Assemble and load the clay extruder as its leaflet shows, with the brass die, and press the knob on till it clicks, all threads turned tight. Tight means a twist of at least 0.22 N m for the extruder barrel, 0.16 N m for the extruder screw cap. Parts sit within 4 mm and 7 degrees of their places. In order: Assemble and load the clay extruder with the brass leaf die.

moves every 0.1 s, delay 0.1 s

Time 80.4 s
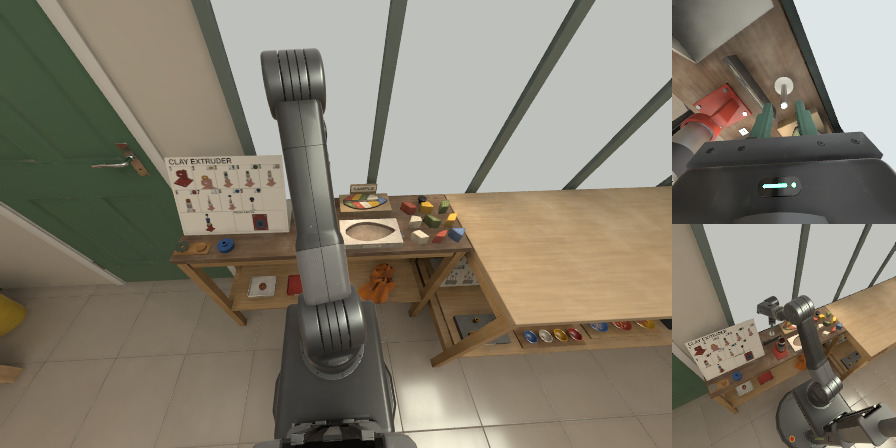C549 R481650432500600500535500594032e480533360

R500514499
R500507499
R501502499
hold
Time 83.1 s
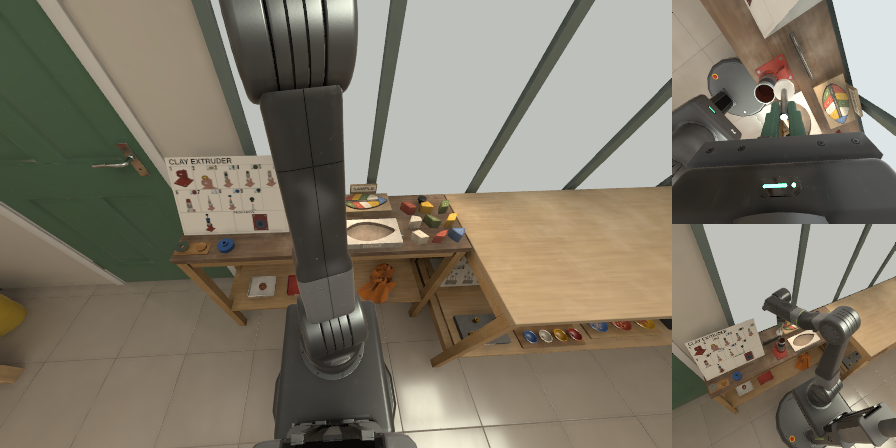C549 R478605393500600500535500594011e490507307

R498506483
R499506493
hold
hold
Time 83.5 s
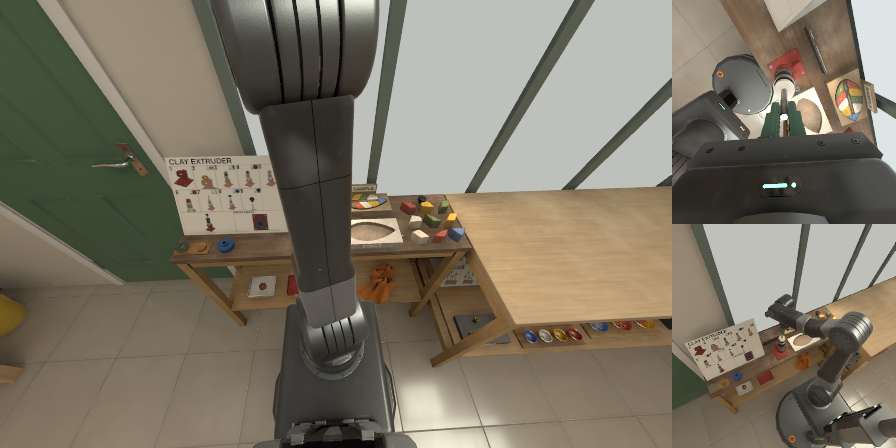C549 R478606386500600500535500594011e490506304

hold
R500504500
R500509500
R500512499
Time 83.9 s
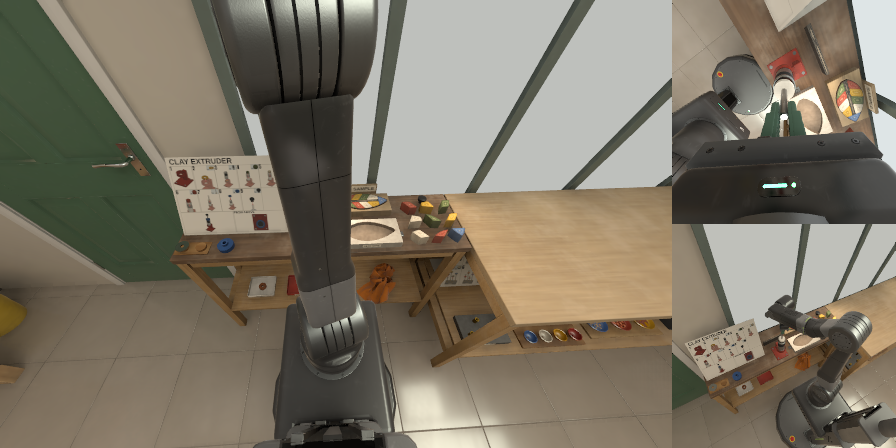C549 R478608386500600500535500594011e490506305

R501512499
R501516499
R500520499
R500516500
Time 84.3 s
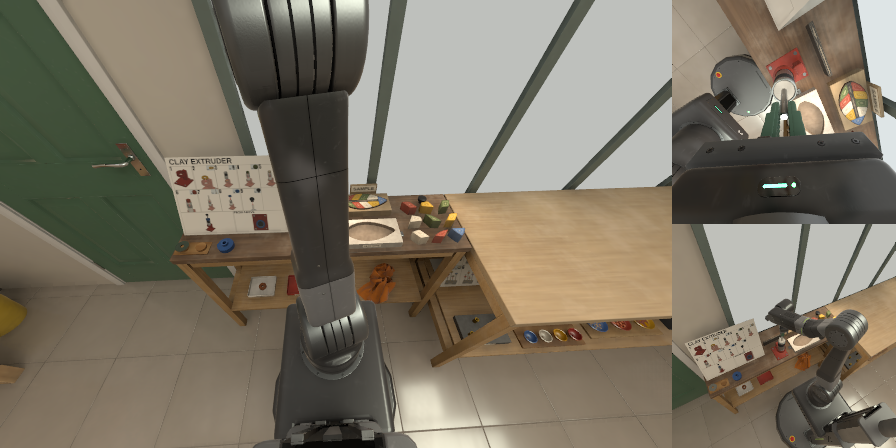C549 R478615386500600500535500594011e489507308

R500509500
hold
R500500499
hold
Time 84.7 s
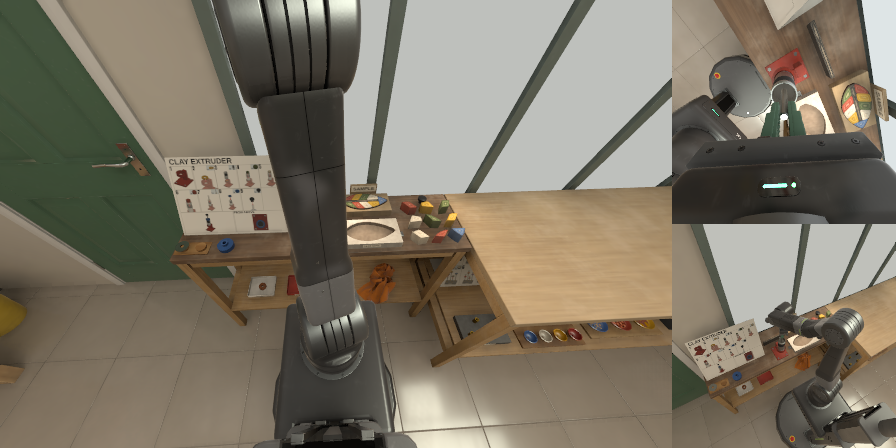C549 R478619386500600500535500594011e488508310

hold
R501500499500500500519
hold
hold
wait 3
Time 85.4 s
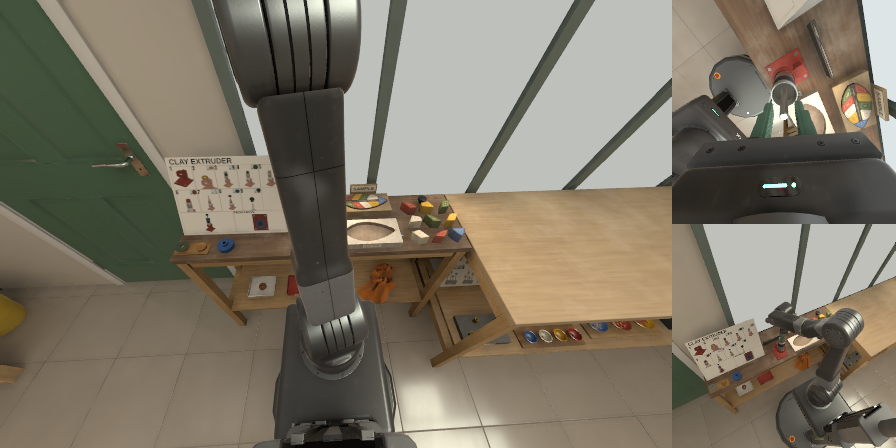C549 R478619386500600500535500594030e488508310

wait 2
R500492500
R498485500500499500540
R489480499501495500540
R477480499500489500540
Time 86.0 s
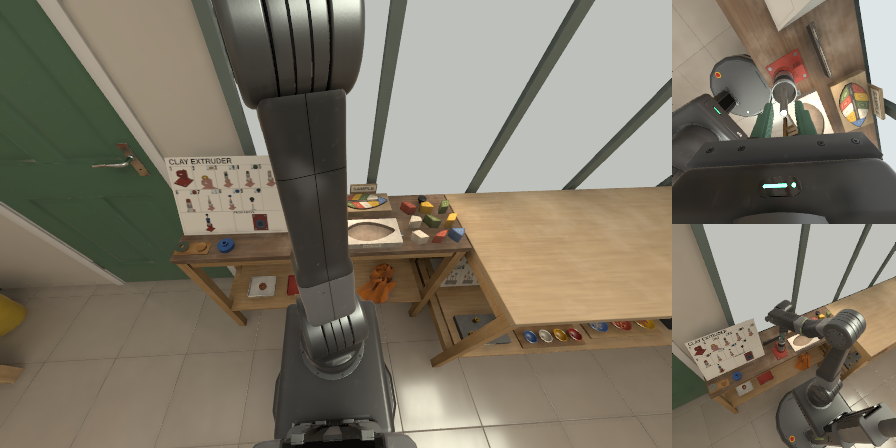C549 R476613386500600500532500595030e489507307

R461491499500481500540
R450506499500474500526
R446514499500468500500
R447518498500465500500
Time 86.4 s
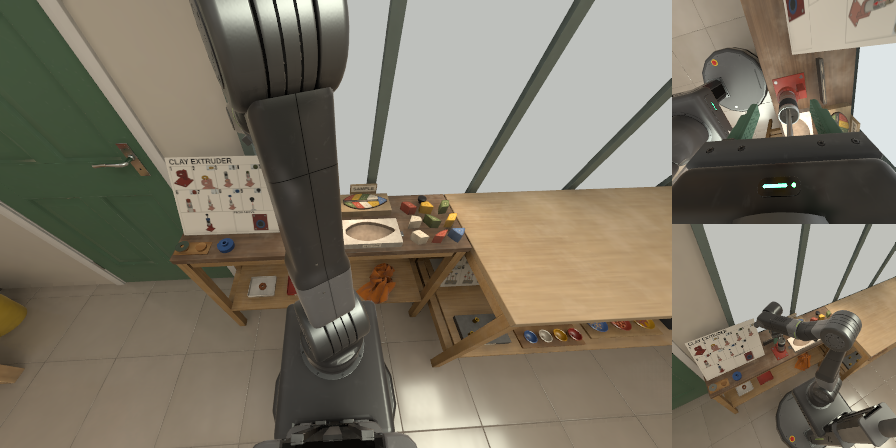C549 R459613386500600500502500600073e485507309

R448521497500464500500
R450524496500463501500
R451527496500463501500
R452529496500465501500
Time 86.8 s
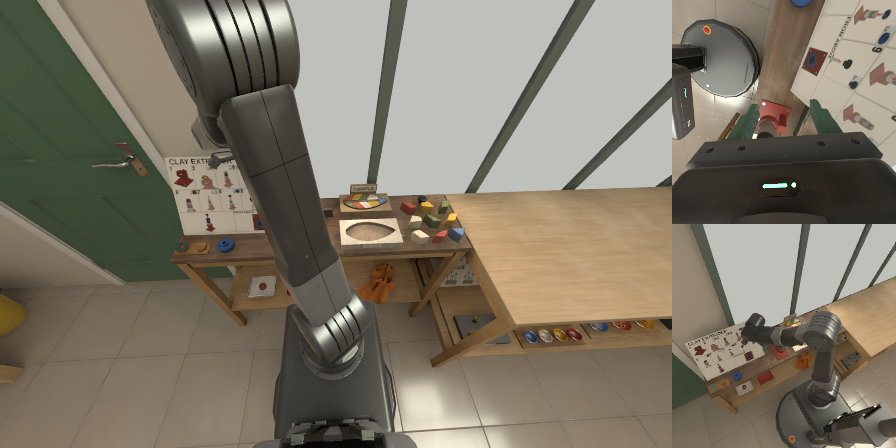C549 R437623385501600500449500586073e474511316

R454531495500468501500
R456533495500472501500
R458535494500481501500
R459537493500490501500
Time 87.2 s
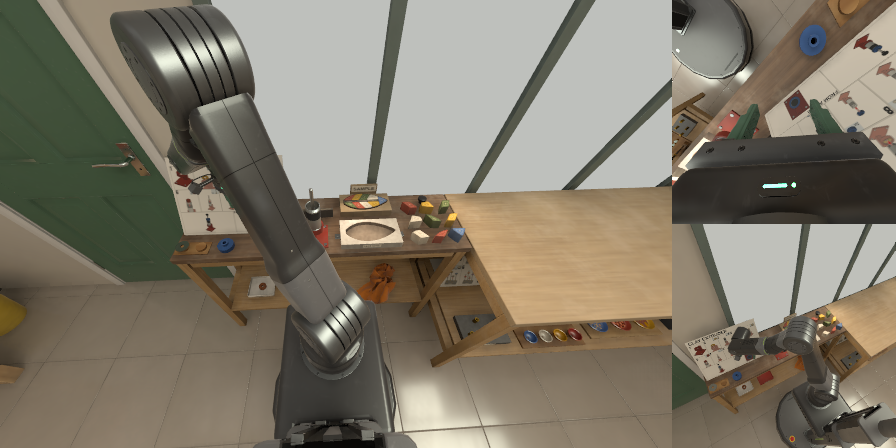C549 R416637382501600500417500555073e459518323

R462539492
R464541492500499500500
R468541492
R473538492
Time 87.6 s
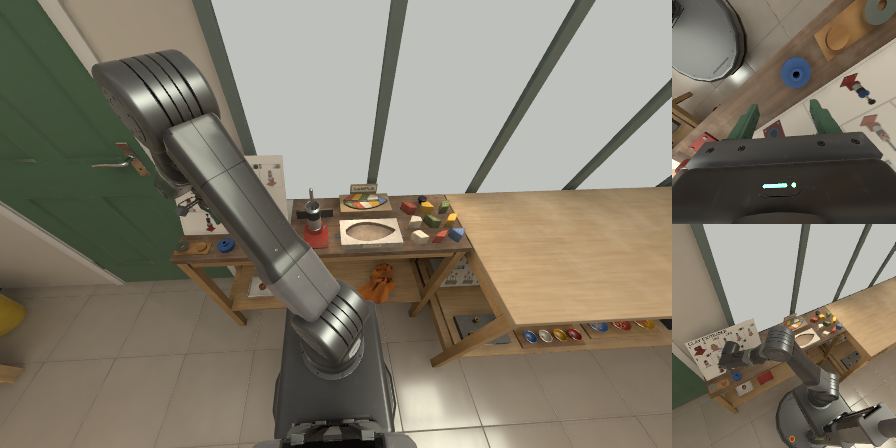C549 R399654379501600500414501550073e443528328

R482528493
R491518495
R496508498
hold
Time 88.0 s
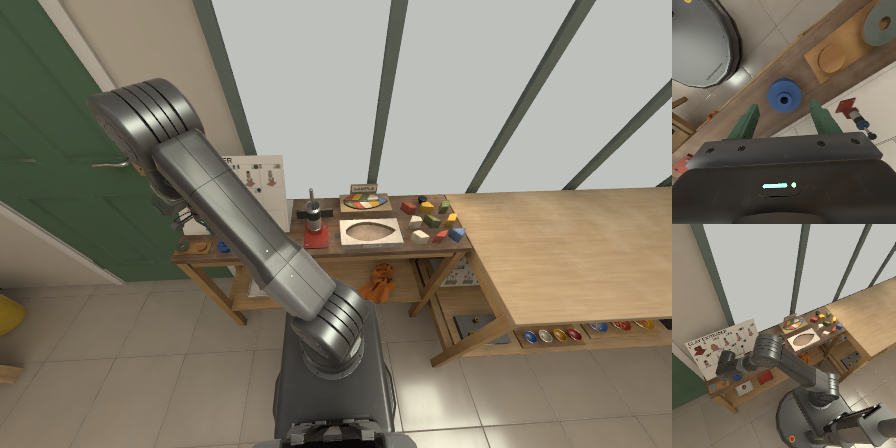C549 R392666377501600500414501550073e432537331

hold
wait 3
R502498499
hold
hold
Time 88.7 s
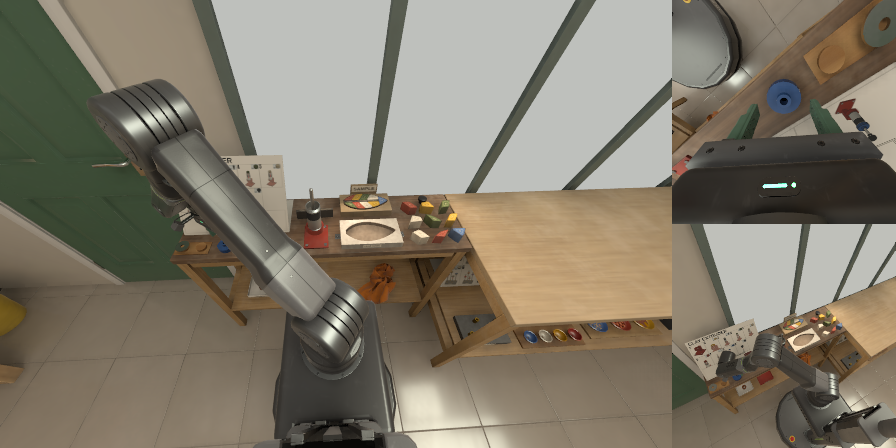C549 R392665377500600500414500550073e432537331

hold
R501506500
R501513500
R501518500
R501519499
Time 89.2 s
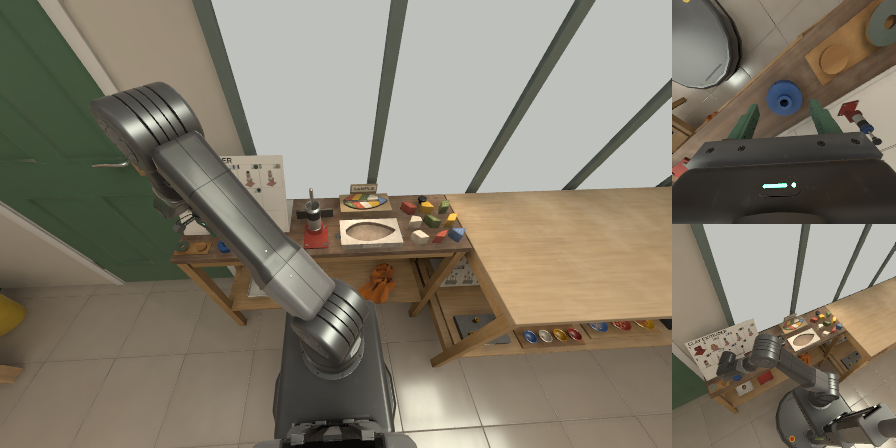C549 R392669377501600500414500551073e430540333

R502517499
R501513499
R501507499
hold
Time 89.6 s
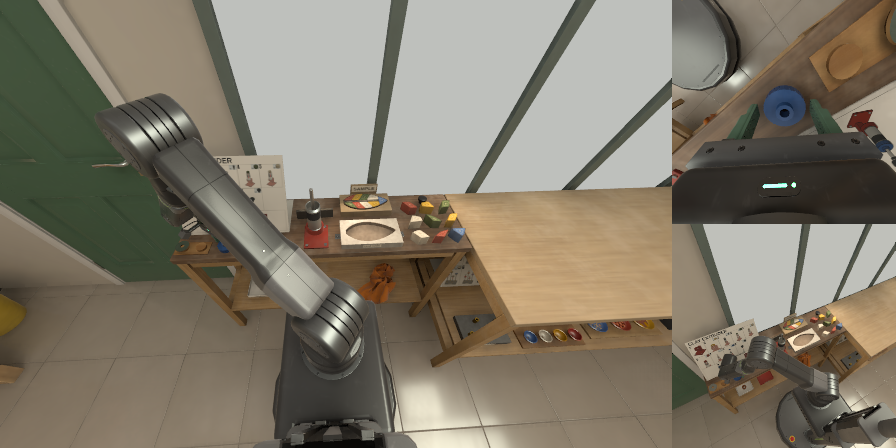C549 R393676377501600500414501551073e428543334

hold
R501499500500500501473
hold
hold
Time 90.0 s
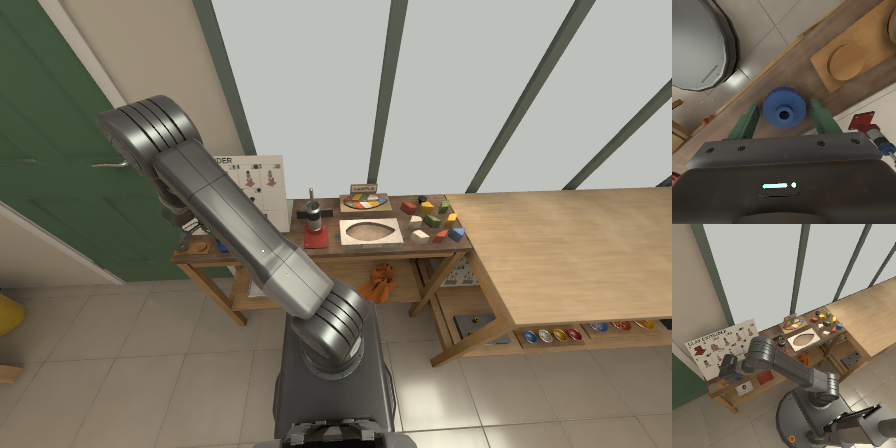C549 R393677377500600500414500551073e428543334

hold
hold
hold
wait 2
R501492499500496500500
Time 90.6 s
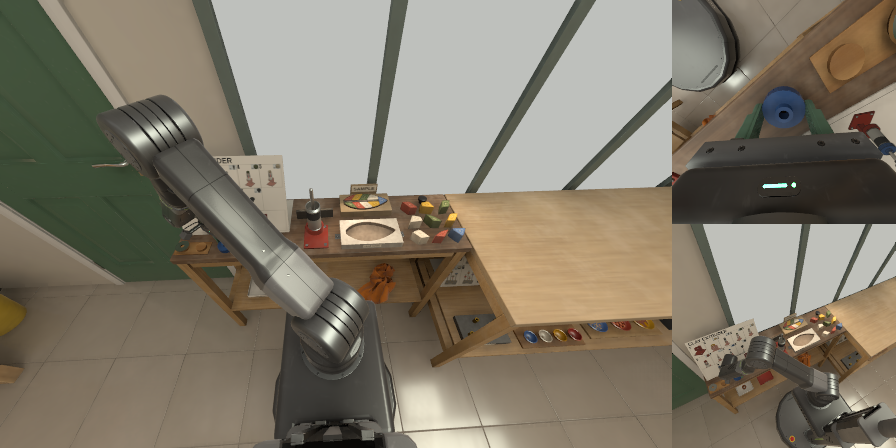C549 R393677377500600500414500551058e428543334

R502482500500489500500
R504466502501479500500
R508454504500470500500
R512448505500462500500
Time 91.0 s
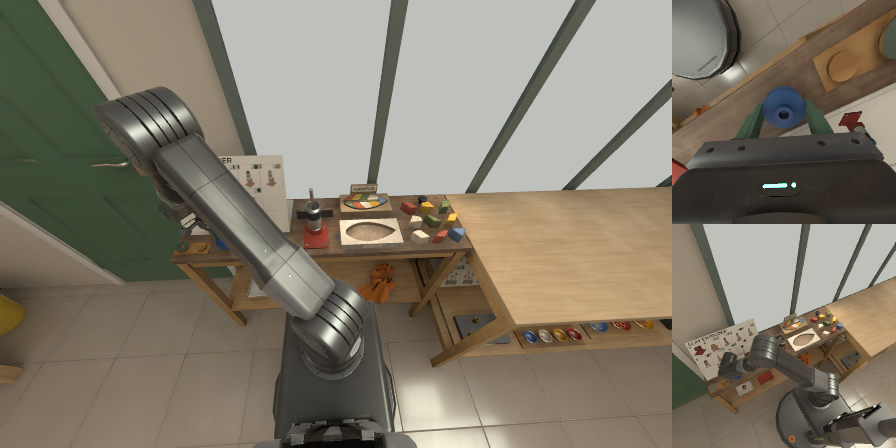C549 R393669377500600500406500535058e432538332

R516448506500457500500
R520452506500455499500
R523456505500455499500
R525460505500455499500
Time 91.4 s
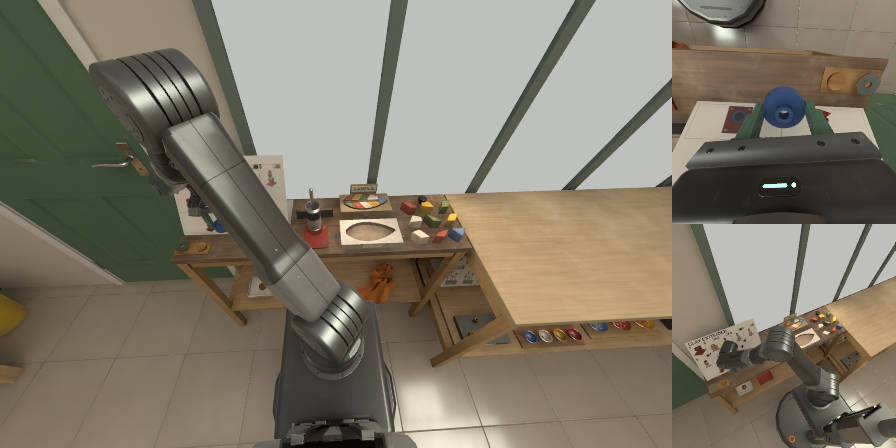C549 R401645381500600500406500465058e448524326

R527462505500454500500
R529466505500454500500
R531469504500454500500
R534471504501455499500
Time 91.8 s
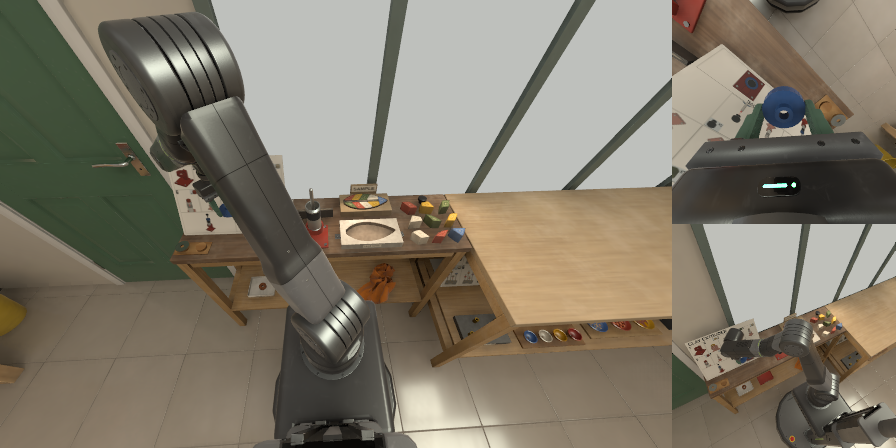C549 R411631383499600500443500418058e457518322

R536473503501455499500
R537476503500454500500
R539479503500454500500
R541480503500454499500
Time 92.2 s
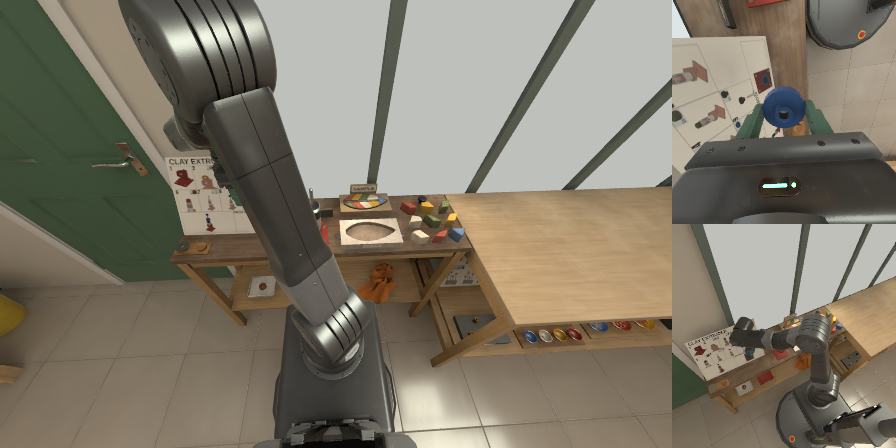C549 R428618385499600500517500402058e472511316

R542482502500455499500
R544485501500455500500
R547487501500454500500
R551489500501454499500
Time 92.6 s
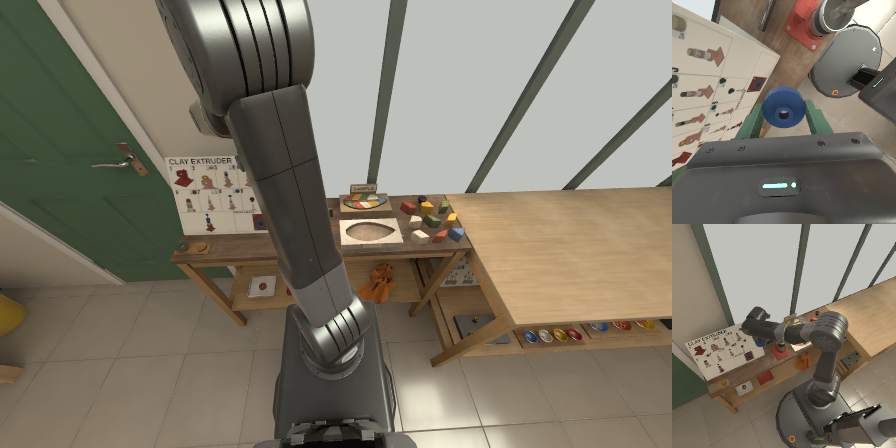C549 R447611386499600500576500435058e481508310

R554491500501455499500
R554495499500459499500
R550499499500465499500
R537502499500475499500
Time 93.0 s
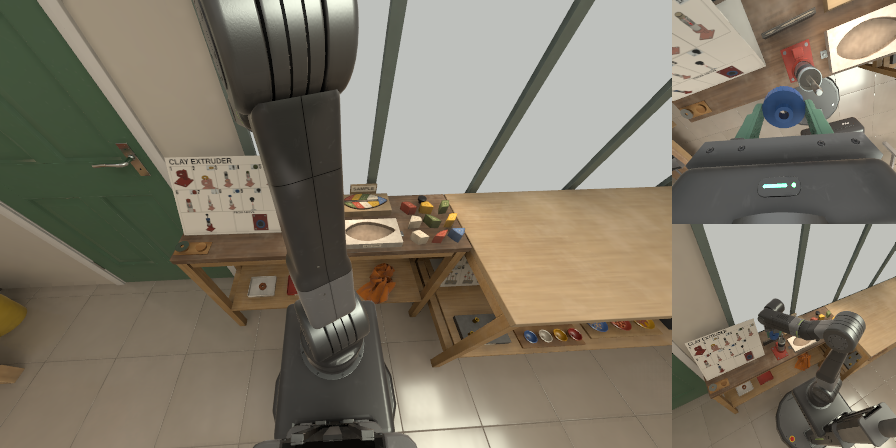C549 R469608386500600500600500494058e489507305

R523502499500485500500
R510501500
hold
R500500500500500499500
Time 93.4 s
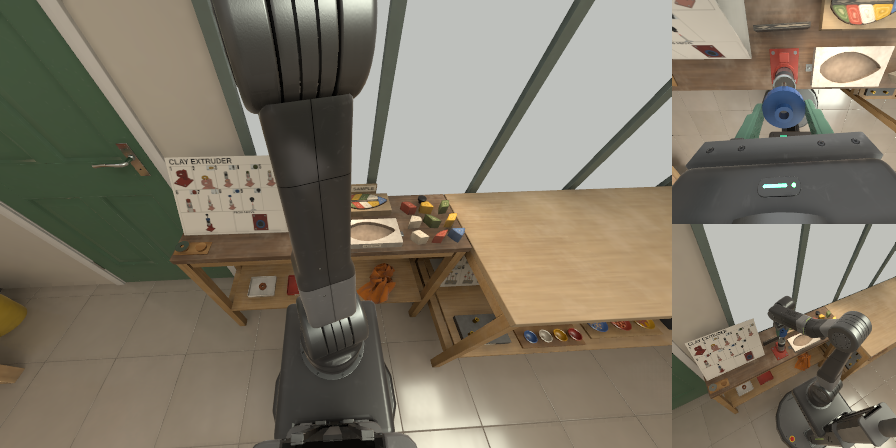C549 R478609386499600500599501513058e490506305

hold
hold
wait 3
R499500499
hold
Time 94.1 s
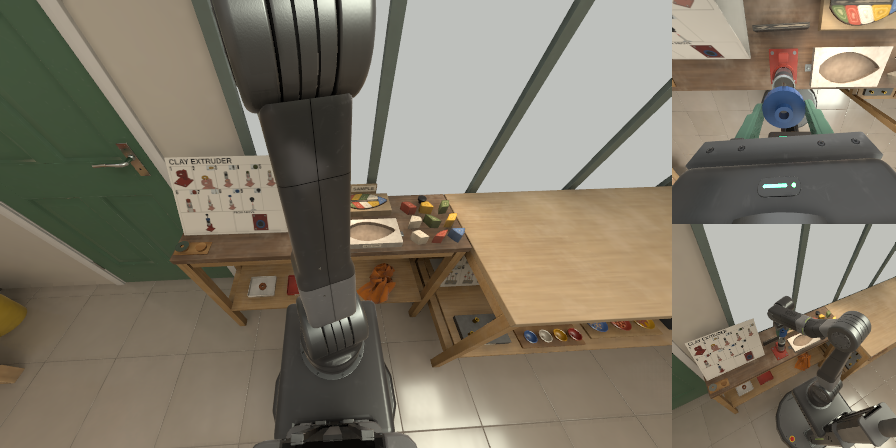C549 R478609386500600500599500513058e490507305

hold
hold
R501505500
R501511500
R500512500
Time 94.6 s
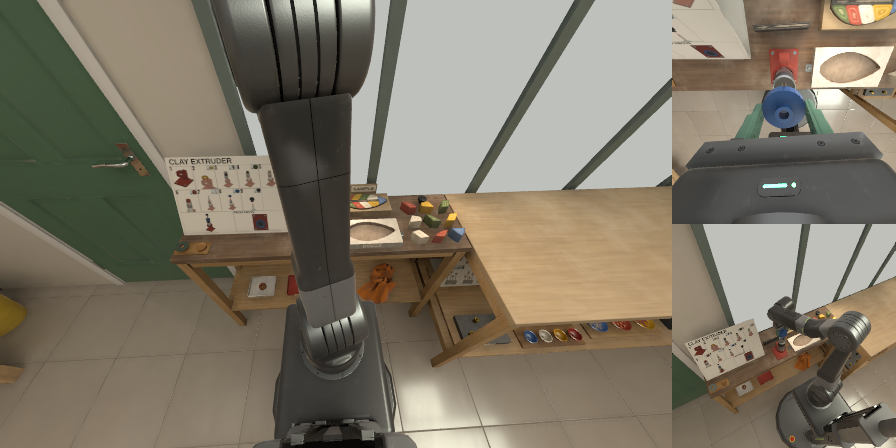C549 R478610386500600500599500513058e490507306

R500511499
R500512499
R500515499
R500521500
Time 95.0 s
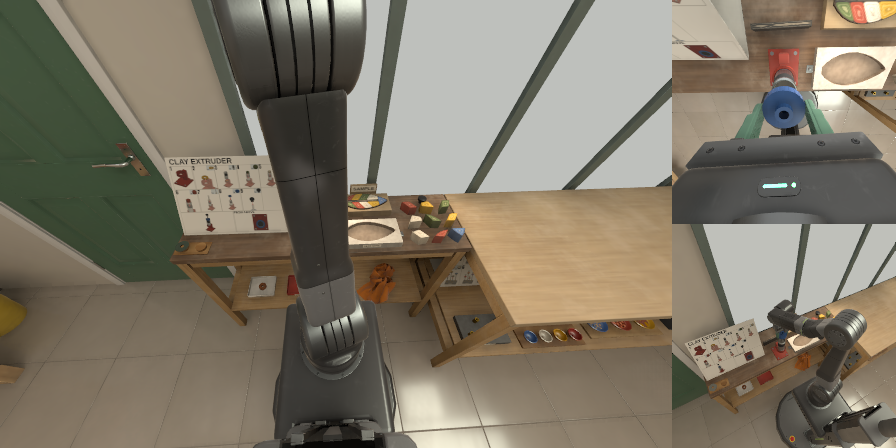C549 R478616386500600500599500513058e488507310

R501525500
R501523500
R500518499
R500511499
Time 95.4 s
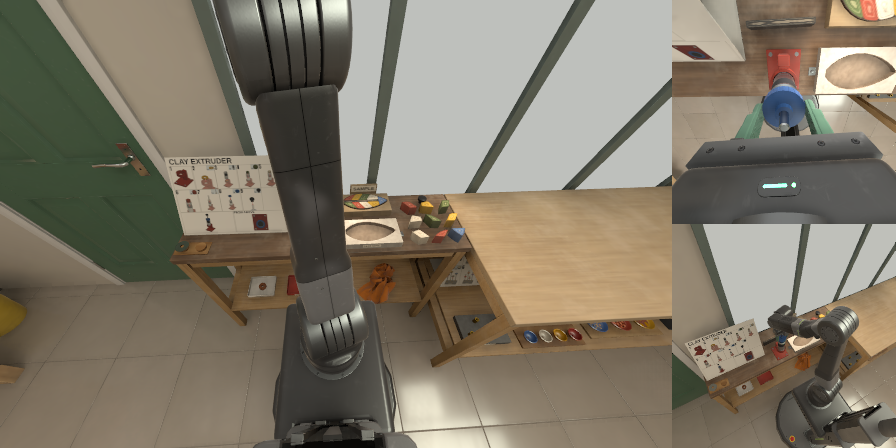C549 R478627386500600500599500513058e486509316

R500507499
R501505499
R500504499
R500502500
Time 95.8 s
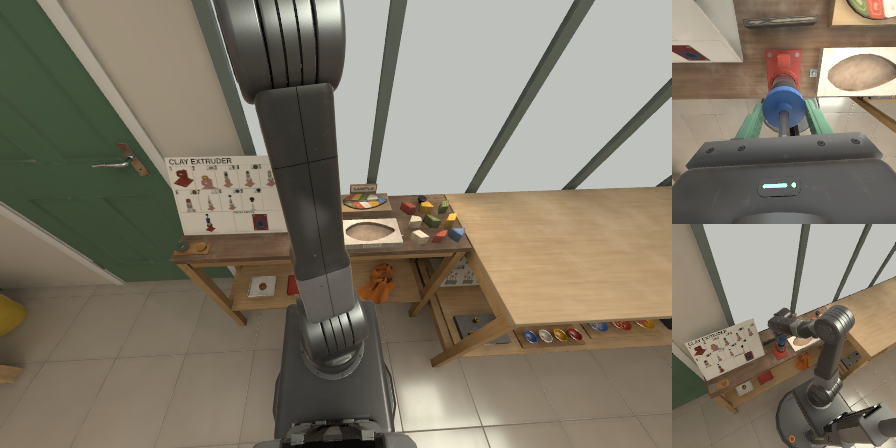C549 R478630386500600500599500513058e485509318

hold
hold
R500501500500514501500
R499501500500531501500
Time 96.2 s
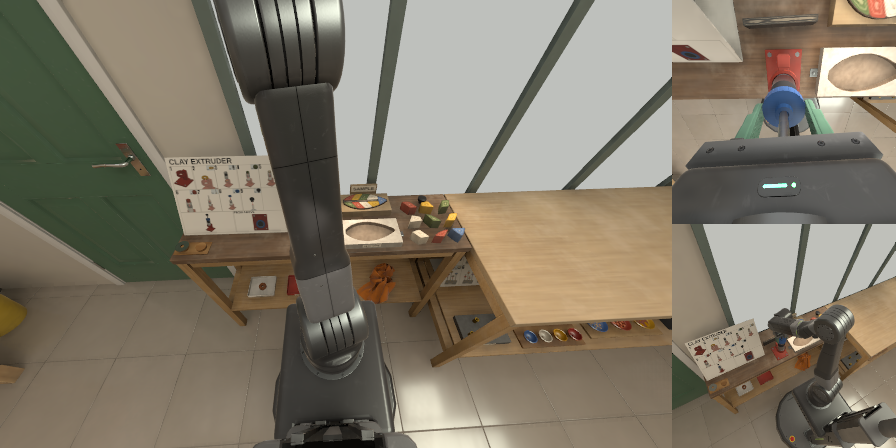C549 R478630386500600500599500510058e485510318

R499501500500545500500
R499501500500554501500
R499501500501558501500
R499501500501559500500
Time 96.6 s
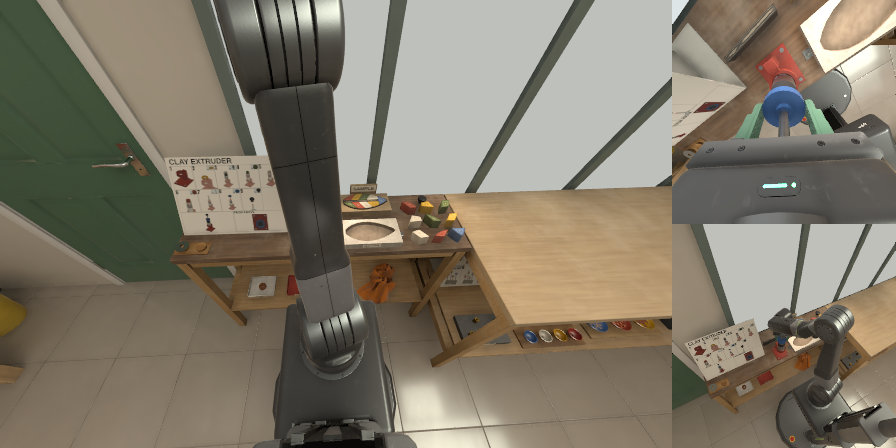C549 R478630386500600500576500435058e485510318

R500501500500560501500
R500501500500560501500
R500501500501559500500
R500501500501559500500
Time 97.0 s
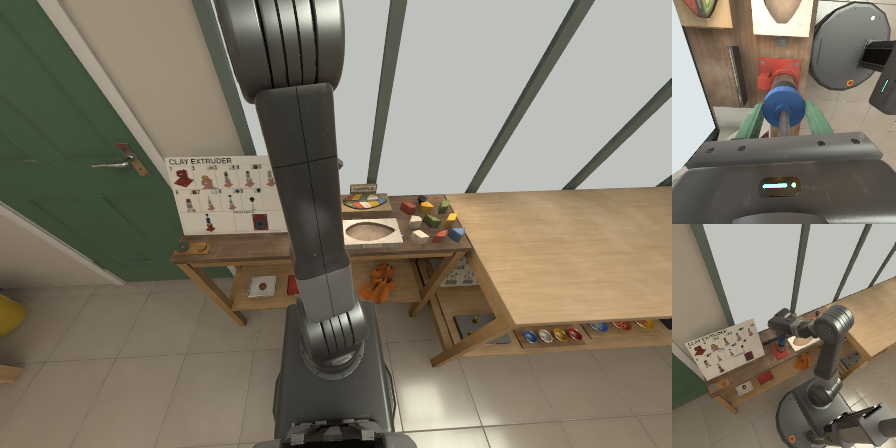C549 R478630386500600500497500400058e485510318

R500501500501559500500
R500501500501559500500
R500501500501560500500
R500501500501560500500
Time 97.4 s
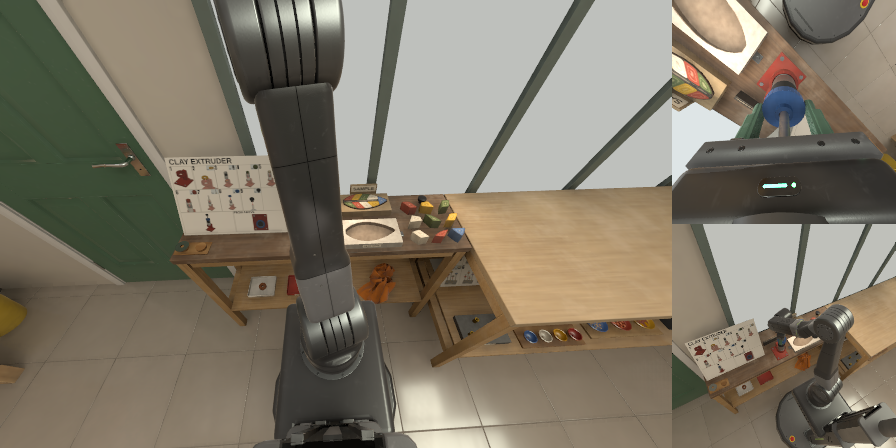C549 R478630386500600500420500440058e485510318

R500501500500559500500
R500501500500559500500
R500501500500559500500
R500501500500559500500
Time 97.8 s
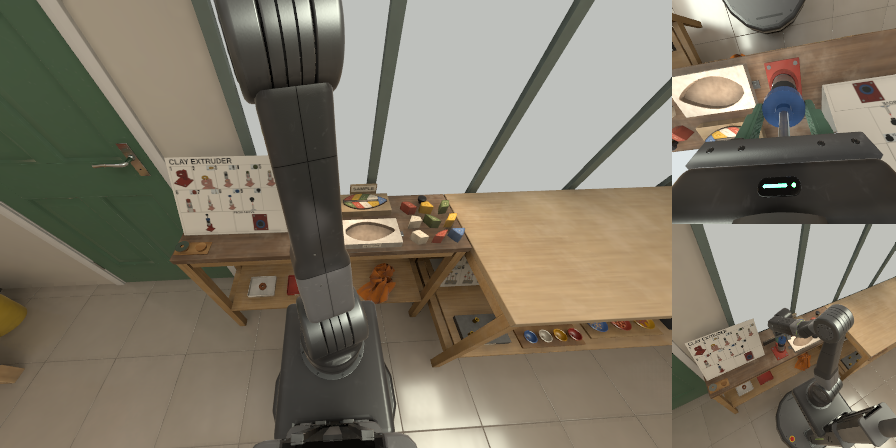C549 R478630386500600500403500523058e485510318

R500501500500560500500
R500500499500560500500
R500500499500559500500
R500500499500559500500
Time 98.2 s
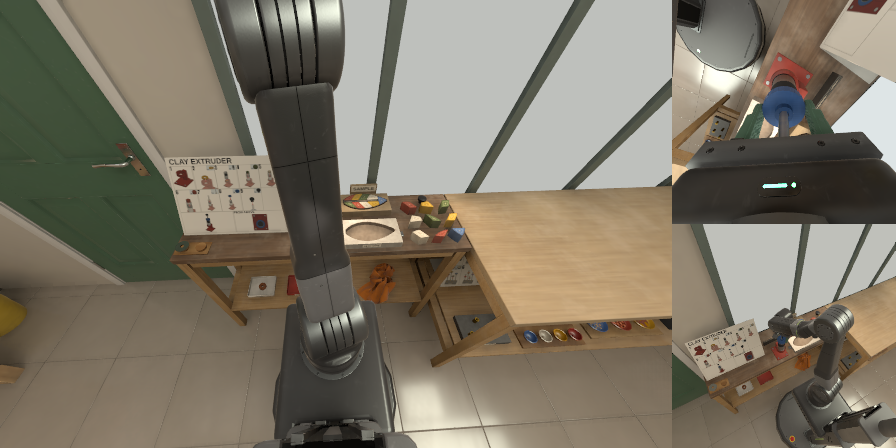C549 R478630386500600500448500585058e485510318

R500500499500559500500
R500500499500559500500
R499500500500558500500
R499500500500557500500
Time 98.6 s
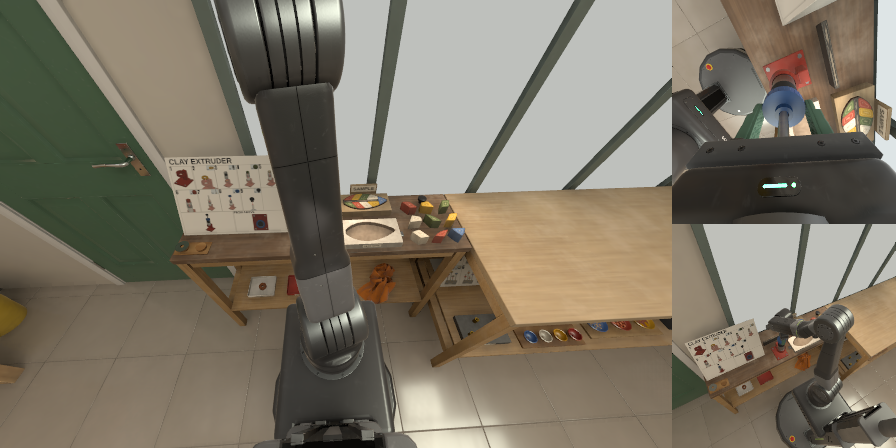C549 R478630386500600500534500594058e485510318

R499500500500549500500
R499500500501537500500
R499500500501521500500
hold
